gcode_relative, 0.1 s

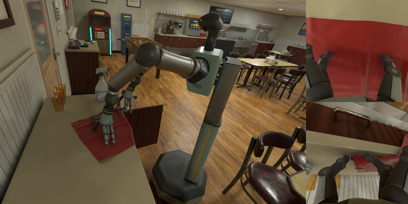R 550 273 920, 23 50 -84, -91 42 0, 38, tips 0 -28 145, 23 103 129, 0 27 146, -23 101 131. L 470 589 919, 12 33 -93, 93 -36 -1, 125, tips 0 72 145, 23 -102 129, 0 -70 146, -23 -103 129. Camera -28 1111 1562, 31 -81 -49, -90 -41 11

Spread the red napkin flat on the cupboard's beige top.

T1 G91 G1 X0.3 Y-0.4 Z-1.4 A0.0 B0.0 C0.0 S37.5
T2 G91 G1 X0.0 Y0.0 Z-0.8 A0.0 B0.0 C0.0 S125.3
